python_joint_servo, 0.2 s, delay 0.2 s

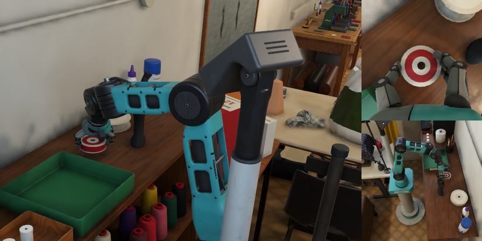R joints 3 8 105 29 35 100, 483 -151 52, 41 -42 -81, -61 -78 10, 73, tips 0 -46 122, 19 28 123, 0 42 123, -19 39 123. Camera -227 869 669, 36 -84 -40, -90 -42 7
arm.servo_j([0.048, 0.135, 1.837, 0.512, 0.613, 1.740])
arm.gripper.move(0.073)
arm.move_thumb(0.000, -0.046, 0.122)
arm.move_index(0.019, 0.028, 0.123)
arm.move_middle(0.000, 0.042, 0.123)
arm.move_ring(-0.019, 0.039, 0.123)

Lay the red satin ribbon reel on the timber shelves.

arm.servo_j([0.053, 0.152, 1.897, 0.485, 0.544, 1.782])
arm.gripper.move(0.058)
arm.move_thumb(0.000, -0.031, 0.122)
arm.move_index(0.019, 0.027, 0.123)
arm.move_middle(0.000, 0.028, 0.123)
arm.move_ring(-0.019, 0.027, 0.123)
